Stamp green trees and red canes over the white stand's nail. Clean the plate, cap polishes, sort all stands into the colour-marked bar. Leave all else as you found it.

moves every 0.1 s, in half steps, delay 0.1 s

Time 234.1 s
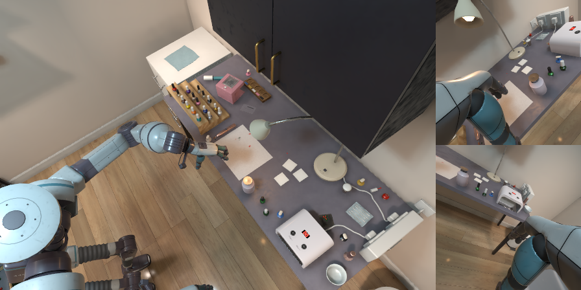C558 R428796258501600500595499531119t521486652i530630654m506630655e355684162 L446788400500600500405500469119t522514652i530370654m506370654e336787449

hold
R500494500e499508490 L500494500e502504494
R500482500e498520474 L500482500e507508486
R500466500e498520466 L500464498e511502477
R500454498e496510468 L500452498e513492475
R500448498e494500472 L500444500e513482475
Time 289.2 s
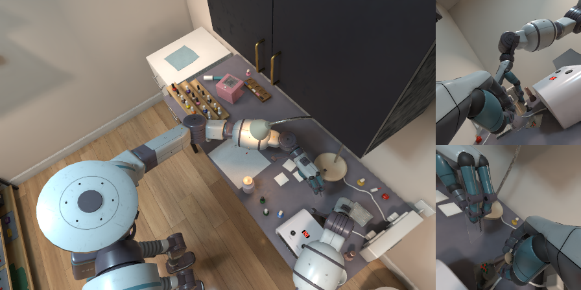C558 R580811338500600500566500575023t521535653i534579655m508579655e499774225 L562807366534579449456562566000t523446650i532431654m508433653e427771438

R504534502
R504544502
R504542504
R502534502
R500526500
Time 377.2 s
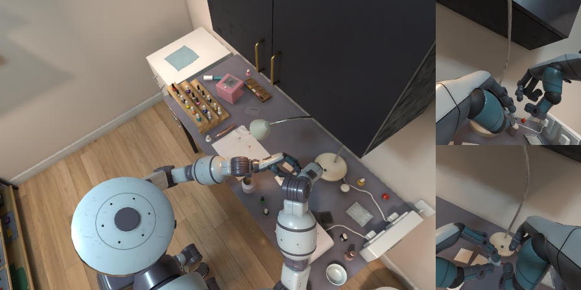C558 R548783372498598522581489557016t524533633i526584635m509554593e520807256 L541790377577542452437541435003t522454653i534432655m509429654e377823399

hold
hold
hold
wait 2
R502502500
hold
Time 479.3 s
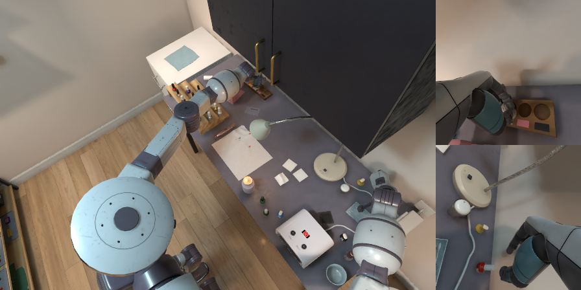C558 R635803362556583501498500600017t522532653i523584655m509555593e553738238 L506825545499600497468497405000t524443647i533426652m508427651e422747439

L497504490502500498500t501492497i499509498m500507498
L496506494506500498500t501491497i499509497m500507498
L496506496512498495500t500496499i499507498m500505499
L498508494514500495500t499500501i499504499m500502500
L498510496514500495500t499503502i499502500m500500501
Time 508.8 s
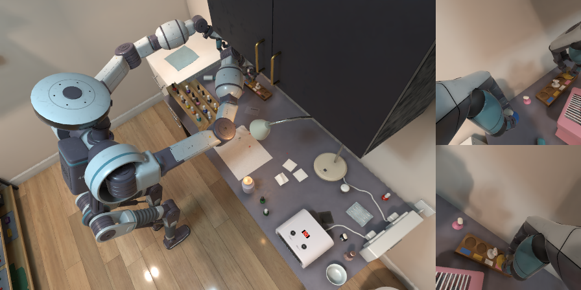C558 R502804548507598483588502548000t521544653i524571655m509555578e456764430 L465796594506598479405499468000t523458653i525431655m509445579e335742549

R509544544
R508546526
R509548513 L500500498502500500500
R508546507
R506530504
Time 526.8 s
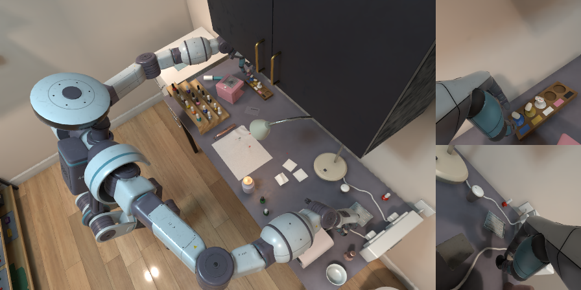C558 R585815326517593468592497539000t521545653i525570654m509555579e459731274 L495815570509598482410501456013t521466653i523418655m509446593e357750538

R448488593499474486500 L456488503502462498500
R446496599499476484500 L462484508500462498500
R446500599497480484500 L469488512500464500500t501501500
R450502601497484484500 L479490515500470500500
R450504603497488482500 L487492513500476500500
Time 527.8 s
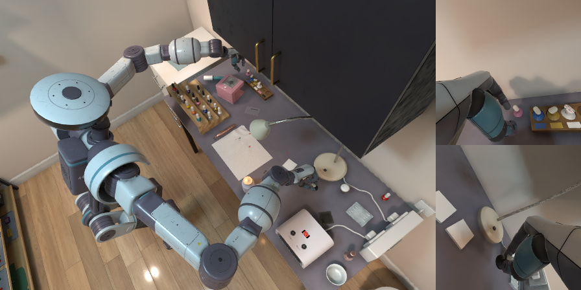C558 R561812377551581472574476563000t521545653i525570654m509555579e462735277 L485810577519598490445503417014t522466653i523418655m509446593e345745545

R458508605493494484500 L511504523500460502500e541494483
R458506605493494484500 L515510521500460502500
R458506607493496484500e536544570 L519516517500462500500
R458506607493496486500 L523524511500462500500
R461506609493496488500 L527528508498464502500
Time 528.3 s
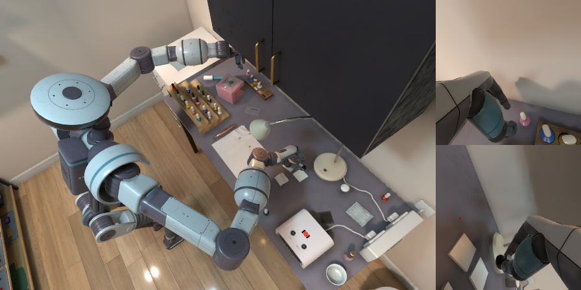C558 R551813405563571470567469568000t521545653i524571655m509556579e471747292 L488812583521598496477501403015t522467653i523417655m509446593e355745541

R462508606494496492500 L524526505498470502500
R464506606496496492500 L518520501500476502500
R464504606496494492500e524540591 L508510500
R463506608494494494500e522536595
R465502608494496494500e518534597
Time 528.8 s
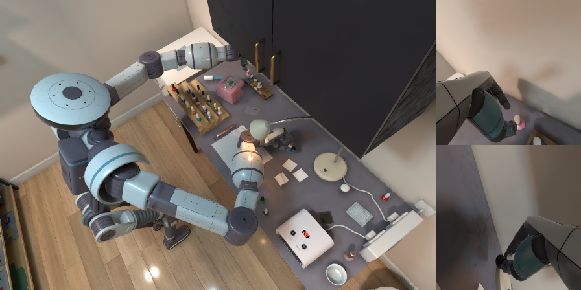C558 R541814436570565470561468573000t521545653i524571655m509556579e479761320 L492817584521598499497500400016t522467653i523417655m509446593e368747532

R465506608494494496500e514532599
R471504608494494500500e510526598
R471506608494492504500e506522596
R473502610496492506500e504516594
R473504608496490508500e502512592
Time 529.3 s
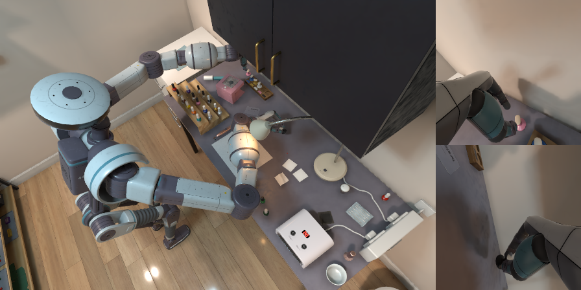C558 R533815465571564470557473577000t521545653i524571655m509556579e482768346 L492816584520598500497500400016t522467653i523417655m509446593e368747532

R475502608497490510500e500508590
R477500610497488512500e496504590
R479502610497488516500e493500589
R481500607499486520500e493494585
R485500607500482526500e493490579
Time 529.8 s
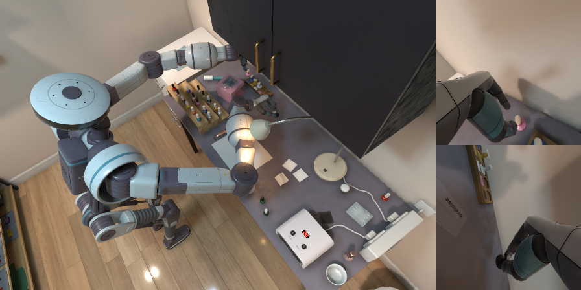C558 R528816491566570474553482583000t521545653i524571655m509556579e482769366 L492817584521598500497500400016t522467653i523417655m509446593e368747532

R489498607502480530500e491486575
R492496603502480532500e488484573
R494498599504480534500e488482571
R496496594504480536500
R498498590504480534500
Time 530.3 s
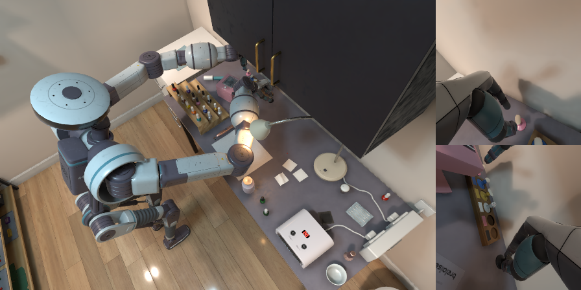C558 R524817521546587484540496592000t521545653i524571655m509556579e478764391 L492817584520598500497500400016t522467653i523417655m509446593e368748532

R499496576504484528500
R497500554503488522500
R500498528505492512500
R502498508
hold
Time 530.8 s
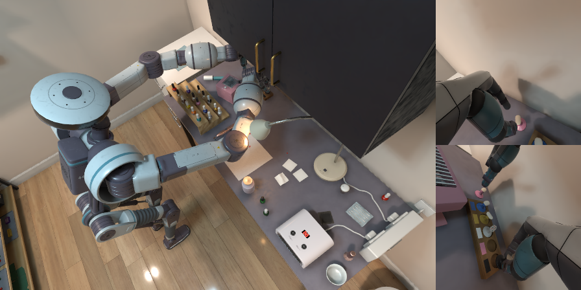C558 R523816534533594489531500595000t521545653i524571655m509556579e474762403 L492817584521598500497500400016t522467653i523417655m509446593e368747532

hold
R502506502506500500500 L504516500
R502512504510500497500 L508532500
R502516502512500497500 L510538497
R502514500510500497500 L510532495t500501500i500499500
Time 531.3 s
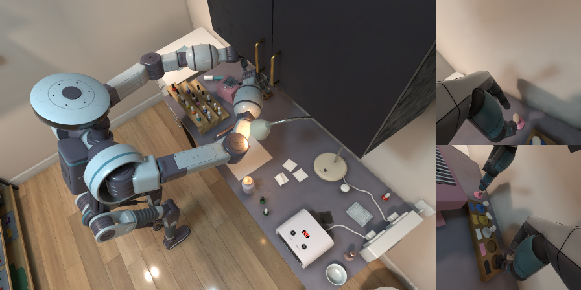C558 R524818535534594495531494595000t521545653i524571655m509556579e475765400 L493822584520598499497500400016t522467653i523417655m509446593e370750530

R502512500506500498500 L506528500t500497500i500503500m500500499
R500508500 L506526500t500500501i499500500m499500500e513506489
R500506500 L506526500t500498500i500502500
L506524500t500501500i500499500m500500501
L502516500500498500500
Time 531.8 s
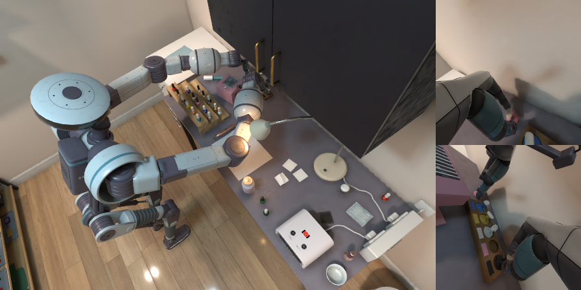C558 R524820535535594497531491595000t521545653i524571655m509556579e474766399 L495828583520598499497500400014t522466653i523418655m508446593e373752528

L500506500
hold
L500500500t500499500i500501500
Lt500495500i500504500
hold
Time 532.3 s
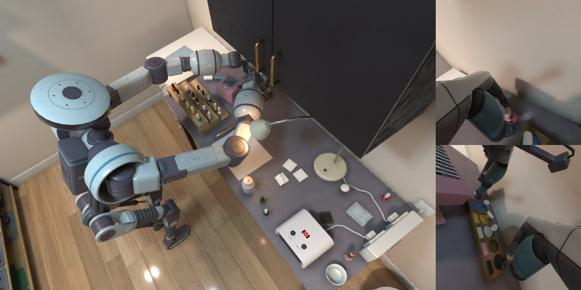C558 R524820534535594497531491595000t521545653i524571655m509556579e474767399 L495829584520598500498500400013t522466653i523418655m509446593e374753527

Li500504500
Lt500497500i501504500
Lt500497500i501504500
Lt499496500i500504500
Lt499496500i500504500
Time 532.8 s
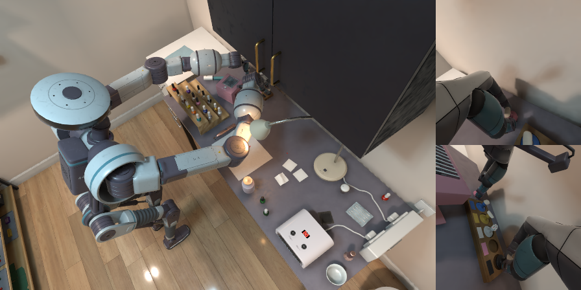C558 R524820534535594497531491595000t521545653i524571655m509556579e474767399 L495829584520598500498500400004t522460653i524425655m509446593e374753527

Lt500496500i500504500
Lt500496500i500504500
Lt501500500i500501500
Lt501496498i501505498m500500498
Lt501491497i502509497m500501496
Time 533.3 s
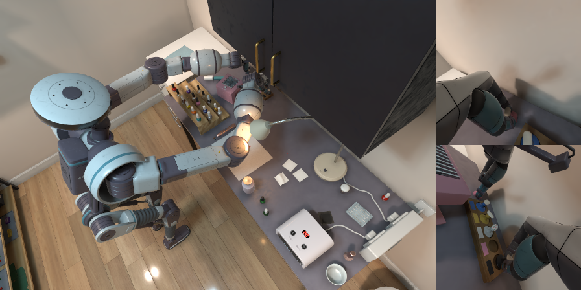C558 R524820534535594497531491595000t521545653i524571655m509556579e474767399 L495829584520598500498500400000t522457653i524428655m509446593e374753527

Rt503509497i502489496 Lt501489496i502510496
Lm500500496
Lt501490497m500500496
Lm500500496
Lm500500496
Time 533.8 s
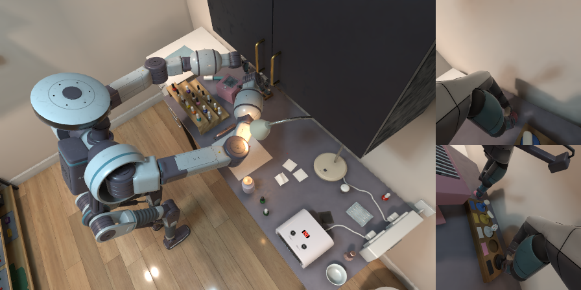C558 R524820534535594497531491595000t522545653i525570654m509556579e474767399 L495829584520598500498500400000t521456652i525429654m509446586e374753527

hold
Lm500500496
R500502502
R500506504 Lm500500497
R500508504 Lm500499497
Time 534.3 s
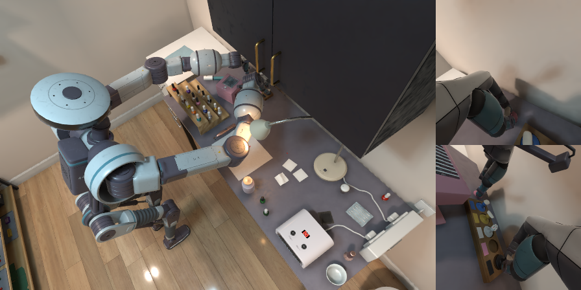C558 R524821535535594497531491595000t522545653i525570654m509556579e474767399 L495829583520598500498500400000t521456652i525429654m509446581e374753527

R500508500
hold
hold
hold
hold
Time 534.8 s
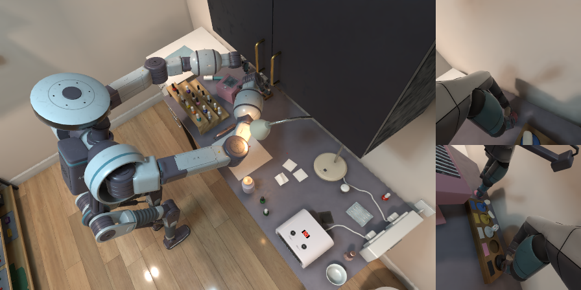C558 R524821535535594497531491595000t522544653i525570654m509556579e474767399 L495829583520598500498500400000t521456652i525429654m509445579e374753527

hold
hold
hold
hold
hold
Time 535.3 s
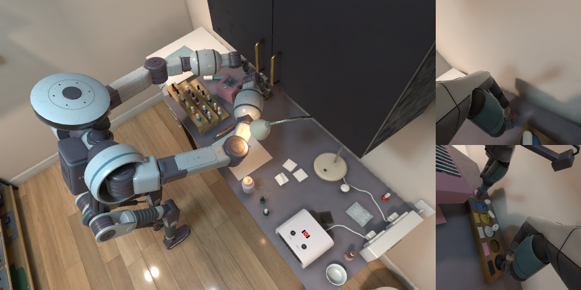C558 R524822535535594497531491595000t522544653i525570654m509556579e474767399 L495829583520598500498500400000t521456652i525429654m509445579e374753527

R500502498
hold
R500502498
hold
R500502498
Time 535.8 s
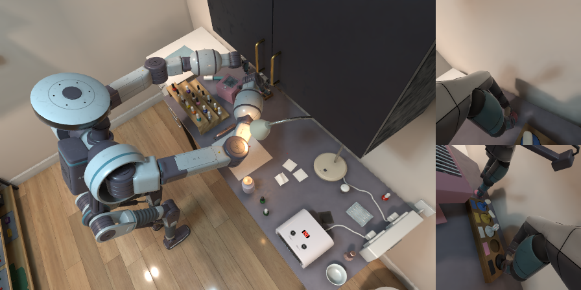C558 R524822535535594497531491595000t523544653i525570654m509556579e474767399 L495829584520598500498500400000t521456652i525429654m509445579e374753527

R500504498
R500504500
hold
hold
hold
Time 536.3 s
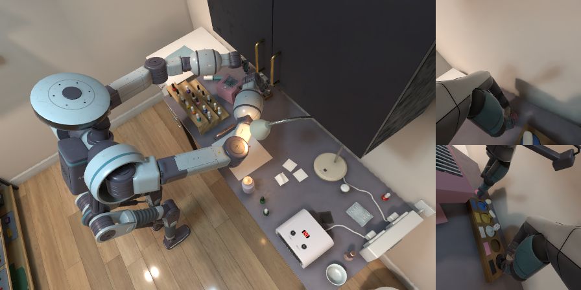C558 R524822534535594497531491595000t523544653i525570654m509556579e474767399 L495829584520598500498500400000t521456652i525429654m509445579e374753527

hold
Lt502490498m500499500
hold
hold
hold
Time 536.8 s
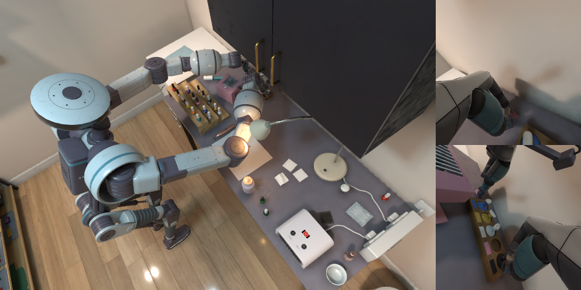C558 R524822534535594497531491595000t522544653i525570654m509556579e474767399 L495829584520598500498500400000t522455653i525428654m509444579e374753527

R500502500
R500504500
hold
R500504500t501508498i501492498
Rt500503499i500497499
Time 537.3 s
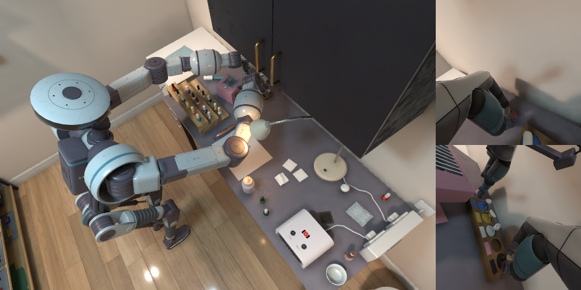C558 R524822535535594497531491595000t522544653i525570654m509556579e474768399 L495829583520598500498500400000t522455653i525428654m509444579e374753527

Rt500499500i500500499
Ri500501500
Rt501499500
Rt501499500i500501500
Rt501498500i500502500
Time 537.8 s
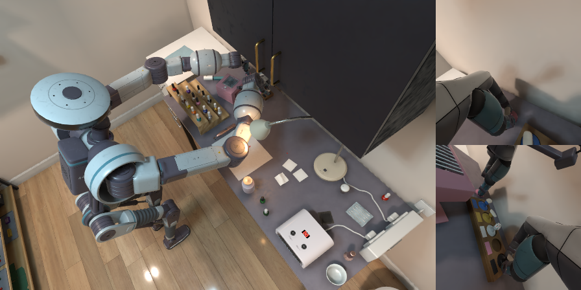C558 R524823535535594497531491595001t522542653i524572655m509556579e474768399 L495829584520598500498500400000t522455653i525428654m509444579e374753527

hold
Ri500501500
R500498500t499497500i499504500m500501504
Rm500498508
Ri499504500m500496508
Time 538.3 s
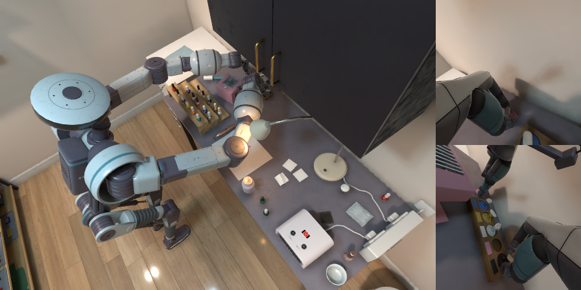C558 R524823535535594497531491595006t522540653i524576655m509556581e474768399 L495829584520598500498500400000t522455653i525428654m509444579e374753527

Rt500498500m500499507
R500498500t500497500i500503500m500502505
Rm500502504 L500496500
R500498500t500497500i500503500 L500480500
R500498500m500500502 L500458500
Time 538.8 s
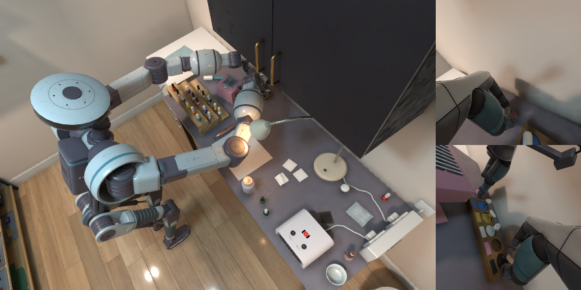C558 R524822535535594497531491595012t522535653i523581655m509555591e474768399 L495828584520598500498500400000t522455653i525428654m509444579e373753527

Rt500496500i499504500m500499502 L500444498500502500500
R500498500i499503500 L500442494500506500500
L503450480500516500500e475472524
R500496500 L504462466500526500500
R494482500 L506470460500532500500
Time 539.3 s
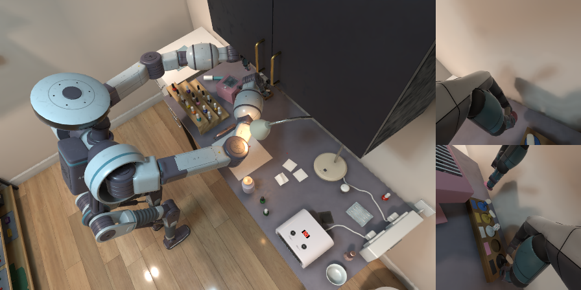C558 R524822535535594497531491595017t521532653i523584655m509554593e474767399 L496816581521598499490501401000t522455653i525428654m509444579e370747531

R486464501i500501500 L509478455498534500500
R480454497502502498500 L510484461498528500500
R473458490504502498500t500498500i500502500 L508488469500522500500
R458482467512506493500 L512490469500522500500
R444506441517510487500t500497500i500502500e515542411 L518490459500528500500e492492504
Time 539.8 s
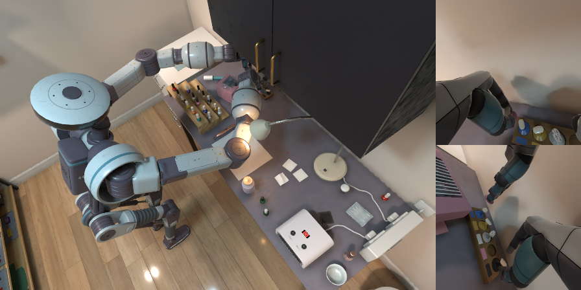C558 R517813532538593500533486594019t521530653i523586655m509554593e477767392 L498810570519598494464501407000t522455653i525428654m509444579e363745536

R435522420523510485500e509556389 L523490451500534500500e496492504
R434516410523508487500t500498500i499502500e503556382 L527490444498538500500e500496500
R440512401521502491500i499502500e498548376 L529494446498538500500e506502496
R448502399520496493500t500498500i499502500e498532374 L531500448500540500500e512504493
R458492396516492497500t500498500i500502500e502514370 L533506452500540500500e515506489
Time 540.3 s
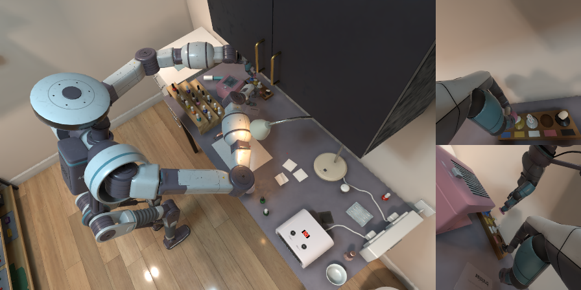C558 R502815509548586517534464587023t521528653i522588655m509554593e477780361 L505809556515598488435501424000t522455653i525428654m509444579e364744535

R463486394514490499500i500502500e502496372 L533512456498540500500
R472476396510488501500t500497501i500503500 L536516462498538500500
R476474403508488502500 L536520468498538498500t503491497i501510497
R481476423506490502500t500497500i499502500 L534528474498538498500
R484482443504492502500t500499500 L533530480498538498500
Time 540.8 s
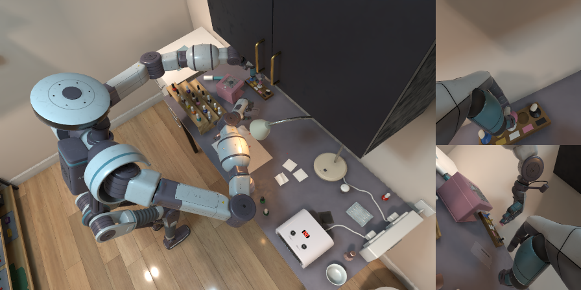C558 R494810486546584529526456586028t521524654i522591655m509554593e477777335 L513812546510598483414500449000t522455653i524428654m509444579e370747531

R485482451504494500500t500499500i499501500 L527530486498530498500
R483480449504496496500i500501500e494476442 L519524491498522498500
R479476449506500494500e491482446 L510512495500512500500
R475478453505502492500e489490455 L504504496500504500500
R482488471
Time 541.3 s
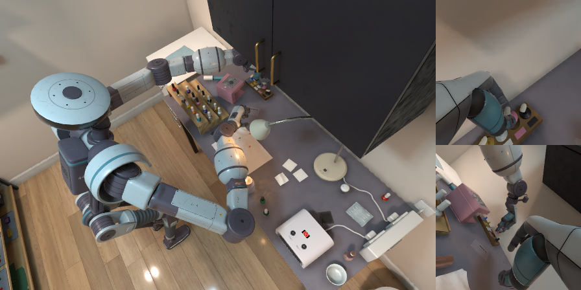C558 R488804472549580535521450584030t521523653i522593655m509554593e474771316 L518818543506598480405500468000t522455652i524428654m509444579e379752522

hold
hold
L500502502
hold
hold
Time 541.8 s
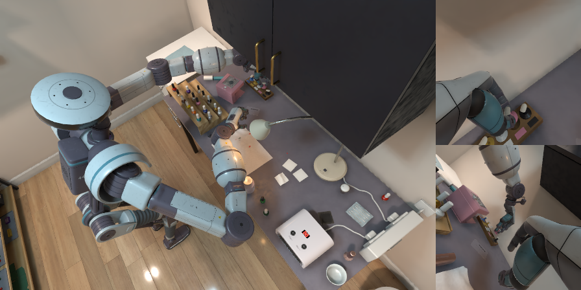C558 R487803471549580535521450584030t521523653i522593655m509554593e474771315 L518818543507598480405500468000t522455652i524428654m509444579e379753523

L498498500
R500500498
L500498502
hold
Lt501491497
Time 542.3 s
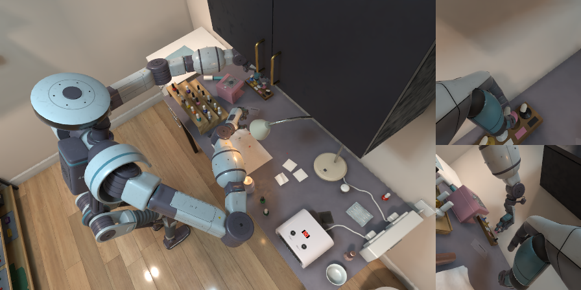C558 R487803470549580535521450584030t521523653i522593655m509554593e474771314 L518818543507598480405500468000t523455653i524428654m509444579e378753523

hold
L498506500
L498512500
L498518500
L500518500
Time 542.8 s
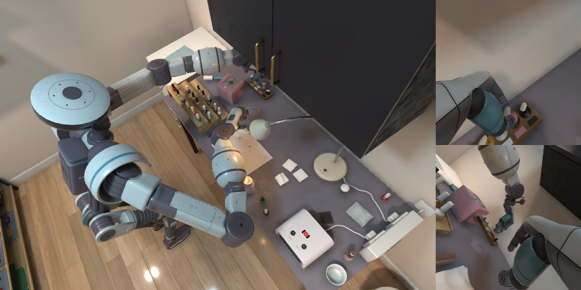C558 R487803470549580535521450584030t521523653i522593655m509554593e474771314 L517820543507598480405500468000t522455652i524428654m509444579e378754523

L500516500
L500514500
L500514500
L500510500
L500506500
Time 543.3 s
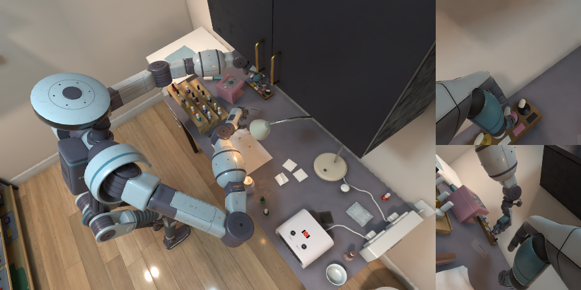C558 R487803470549580535521450584030t521523653i522593655m509554593e474771314 L517823543507598480405500468000t522455652i524428654m509444579e379755522

L500504500
L500504500
L500504500
L500504500
L500504500
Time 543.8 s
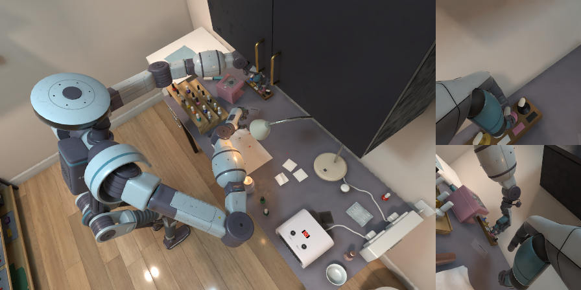C558 R487803470549580535521450584030t521523653i522593655m509554593e474771314 L517825543507598480405500468000t522455652i524428654m509444579e379756521

hold
L500502498
hold
L500502500
hold
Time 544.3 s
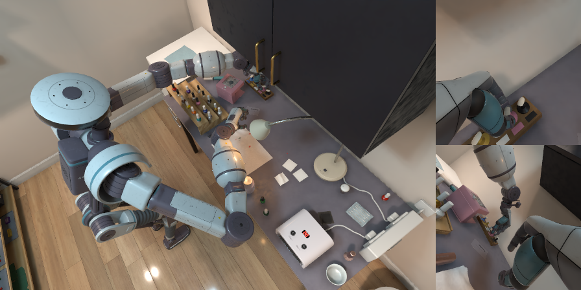C558 R487803470549580535521450584030t521523653i522593655m509554593e474771314 L517825543507598480405500468000t522455652i524428654m509444579e379756521

Lt500491497
hold
Lt501483495i503518494m500500501
L500502500t503473489i505527488
Lt501486495i502514495
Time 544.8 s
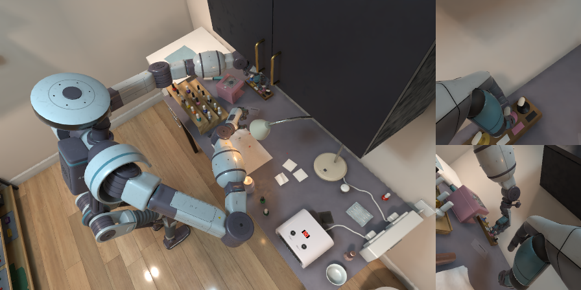C558 R487803470549580535521450584030t521523653i522593655m509554593e474771314 L517825543507598480405500468000t521455652i525429654m509444579e379756521

Lt500501500i499499500m500500499
Lm500500499
Lt501501500i500498500
Lt501501500
Li500499500
